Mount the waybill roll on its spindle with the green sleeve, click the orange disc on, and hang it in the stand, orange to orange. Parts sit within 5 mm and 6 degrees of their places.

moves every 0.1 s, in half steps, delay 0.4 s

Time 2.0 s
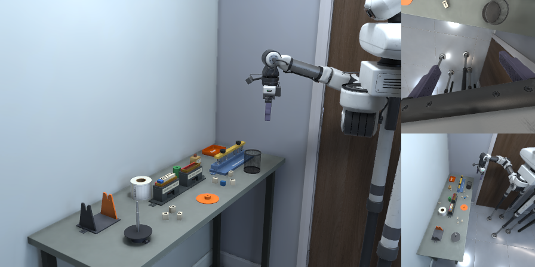C517 R570605653500600500519500598110e656573653

hold
B505501500
B516502500
B532504500
B546506500
B555507500
B557508500
B553507500
B545506500
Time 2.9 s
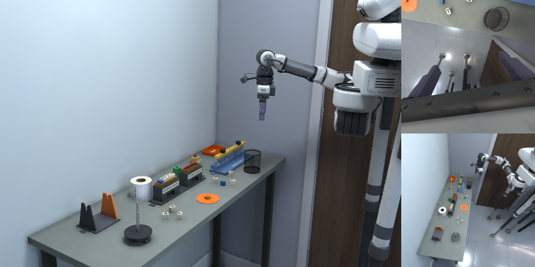C517 R562604654500600500519500598110e650573653

B532504500
B516502499
hold
hold
hold
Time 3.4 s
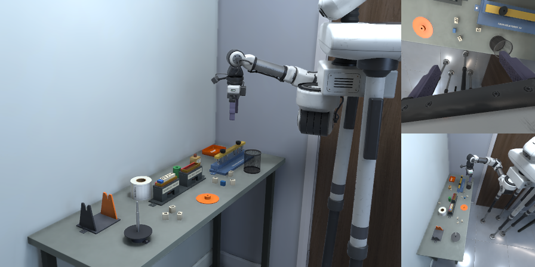C517 R534605655500600500519500598110e622573655

hold
hold
hold
R477518497500504500460e487478501
R450540496500510500460e467472505
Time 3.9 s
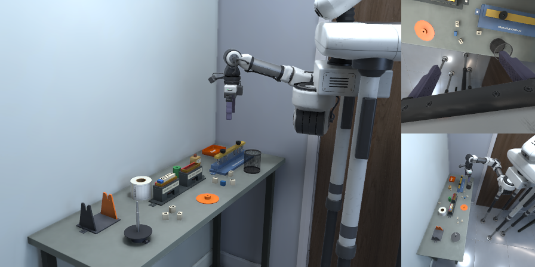C517 R532605656500600500519500598110e618573655

R426556494500514500460
R414566493500516500500
R408570491500518500460
R408570491501518503473
R408570491501518503500
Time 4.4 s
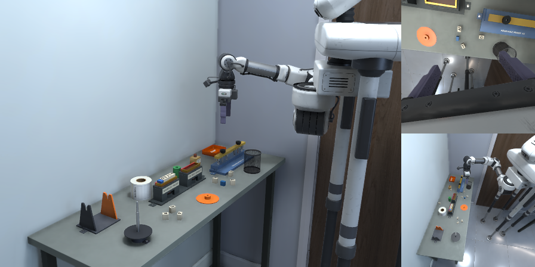C517 R526610655501600500524500597108e615570655

R410572492499518502500
R407572493500518500500
R408572491502518501500
R413574491502518501500
R420574494501516503500
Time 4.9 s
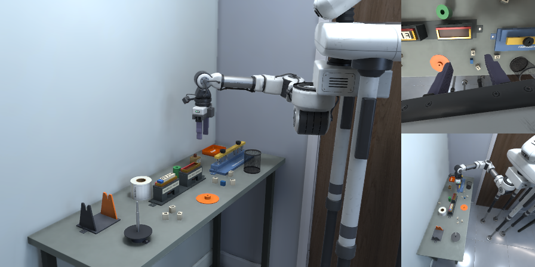C517 R502628653501600500539500592060e594575659

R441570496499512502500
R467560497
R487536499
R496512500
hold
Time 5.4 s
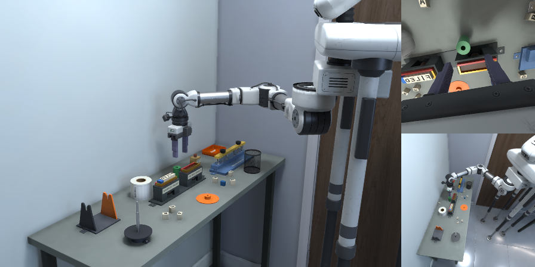C517 R480647651500600500552500585060e571584658

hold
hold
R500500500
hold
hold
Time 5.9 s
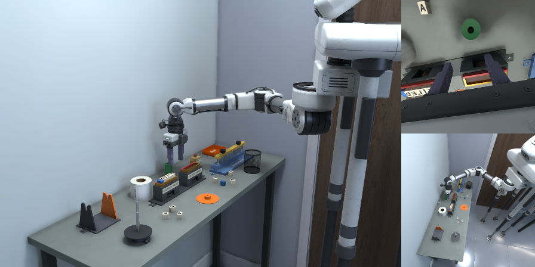C517 R477654651500600499554500584060e566588656

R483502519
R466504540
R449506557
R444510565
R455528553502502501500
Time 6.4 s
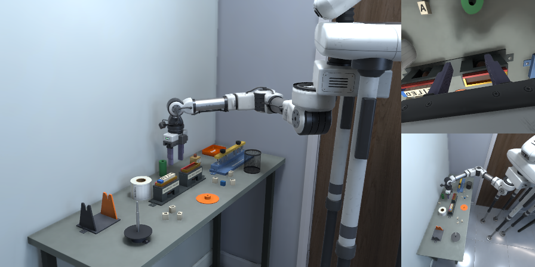C517 R476654652500600500554500584060e566588656

R471546531
R487556514
R495550507
R499530502
hold
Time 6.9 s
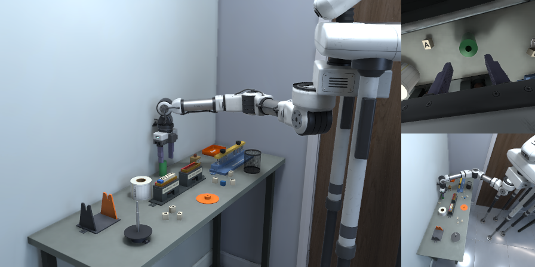C517 R465658665500600500554500584060e554590652

hold
hold
R493500506507500509500
R486500512513500521500
R485498515516500524500
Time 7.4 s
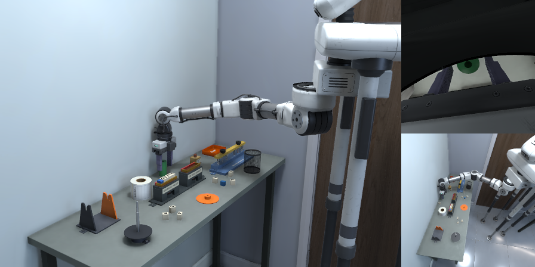C517 R464666667500600500554500584060e552594650

R487498514514500523500
R492498508509500515500
hold
hold
hold
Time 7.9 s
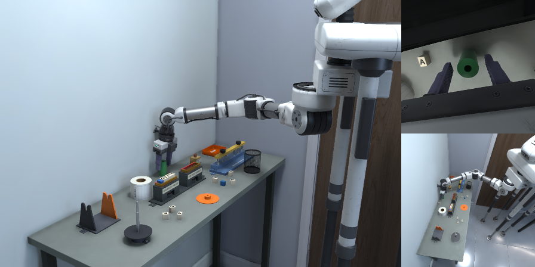C517 R461666669487599509554500584060e557594653

R500500500500500500469
hold
hold
hold
hold
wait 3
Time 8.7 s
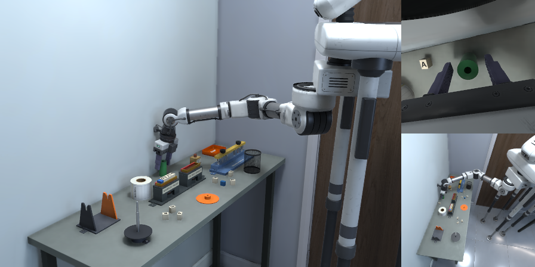C517 R461666669482598512554500584056e560595654

R500484500e502500501
R500456500
R500426500
R500402496
R498396480
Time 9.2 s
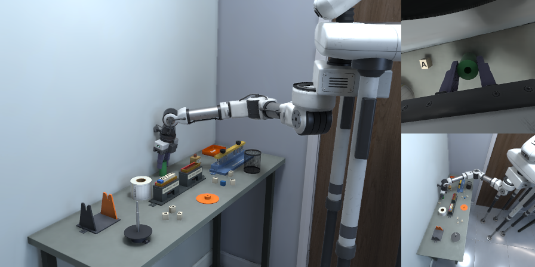C517 R461666669483598511554500584032e560595654

R497402457498502499500
R496426429
R493454405499504497500
R492476392499504497500
R490486387498504499500e474492489
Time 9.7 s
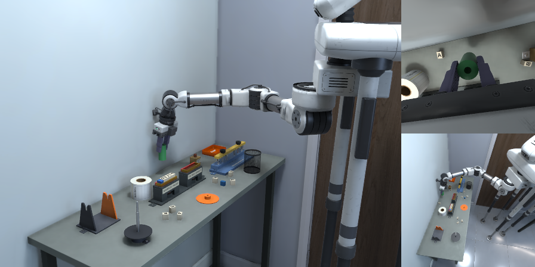C517 R461644667482598512555500584032e561586655

R492490388498504499500e471496487
R493492386497504497500e460498483
R492490388497504497500
R493492386498504499500
R492492388498504499500
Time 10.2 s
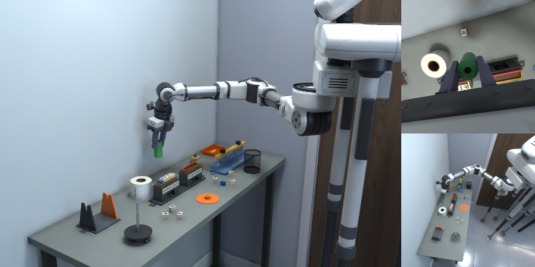C517 R459635641484598511558500582032e557578653

R492490388499504497500
R490490387499504497500
R492490388498504499500
R493490386498504499500
R493490386496504498500
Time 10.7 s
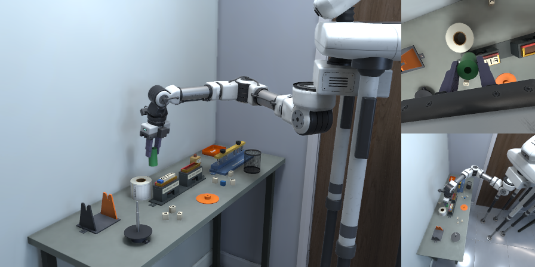C517 R456632611486598510561500579032e546576648

R493492386496504498500
R492492388498504499500e441502440
R492490388498504499500
R490490387498504499500
R492488388499504497500
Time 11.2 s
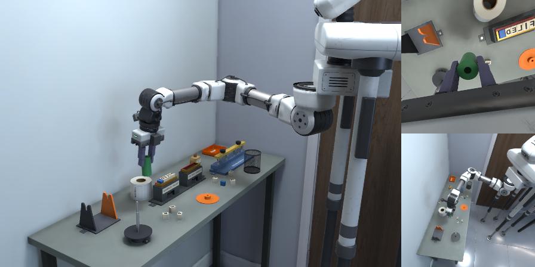C517 R454630581488599509564500577032e530574636

R492490388499504497500
R494500404498504499500
R495518430
R498522460
R498514484
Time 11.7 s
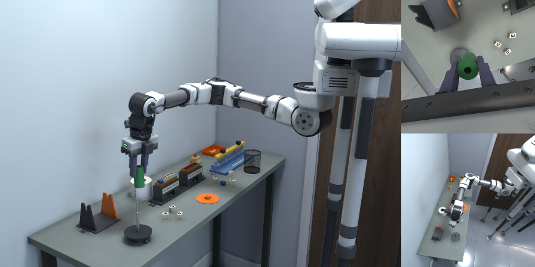C517 R451627552490599509567500574032e515573618

hold
hold
R500498500
hold
hold
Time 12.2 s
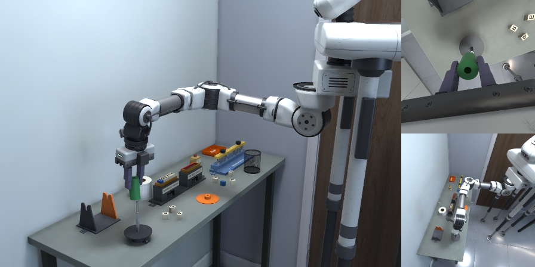C517 R450630538490599509568500574032e508574606

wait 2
R505500504
R508502508
R506508507
R501516503
R500526500
R501532498
R500538500
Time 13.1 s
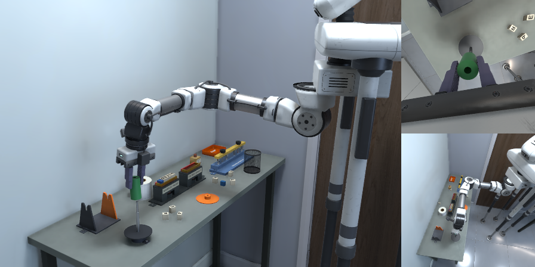C517 R451630539490599509568500574032e509574608

R497542501
R499536502
R500528500502500501500
R501524498505500504500
R503528497506500507500
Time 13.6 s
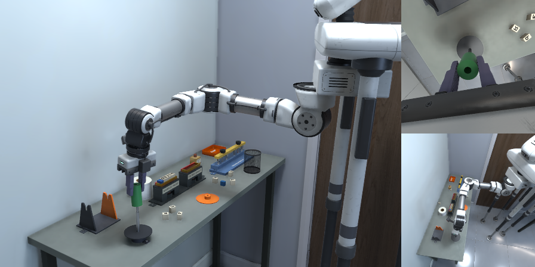C517 R451637540491599509568500574032e509577608

R506538496508500508500
R503548497508500508500e495524491
R502552496
R501550498
R500538500
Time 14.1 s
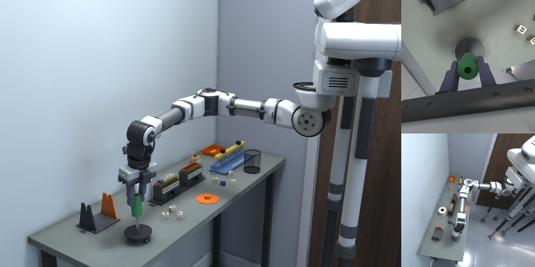C517 R451646539488599511568500574032e508580607

R502526501
hold
R500502500
hold
hold
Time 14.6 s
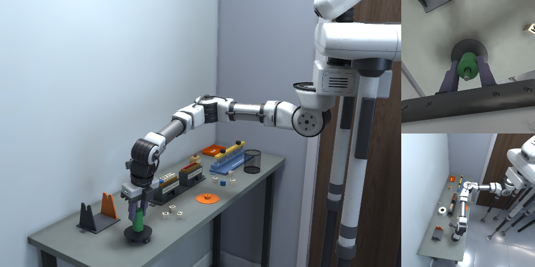C517 R452658539485598515568499574032e508586606

R500500500500500500540
R500498500500500500540
R500498500500500500540
R500492500500500500540
R500472500500500500540
R500444500500500500540
R499418502500500500540
R499406513
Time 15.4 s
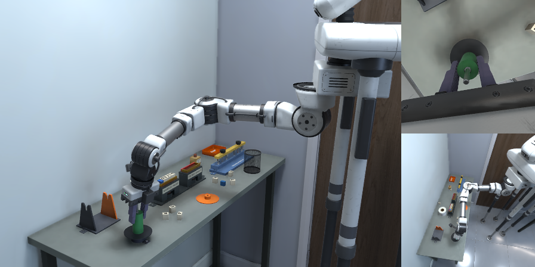C517 R452659539485598515568500574034e508587606

R496424544497504497500
R493454577495506496500
R490486598493506495500
R489506602493506495500e538516564
R490516604494506493500
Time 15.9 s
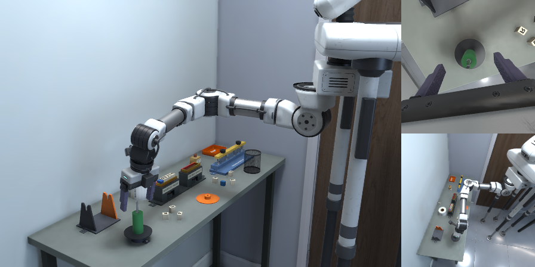C517 R452643540485598515568500574098e508578607

R490516604494508493500
R489516606494508493500
R490516604495506496500
R489516606495506496500
R490516604494508493500
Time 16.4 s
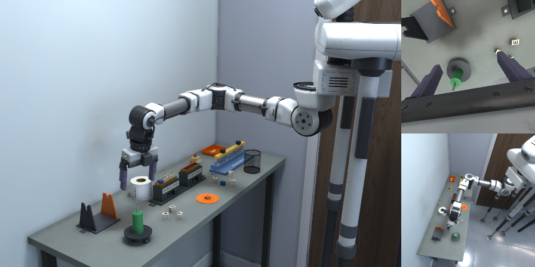C517 R450639563490599510571500570103e518578623

R490516604494508493500
R490516604495506496500
R490522600495506496500
R491532592495506496500
R492544564497504497500
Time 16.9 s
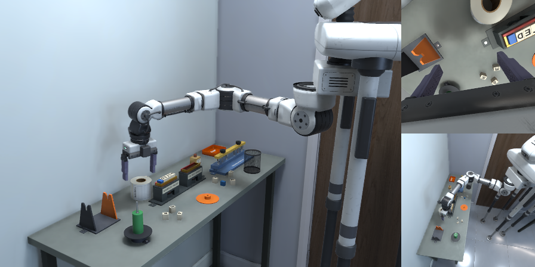C517 R447643591496600505576500565103e527581634

R496546535
R499530513500502500500
hold
hold
hold
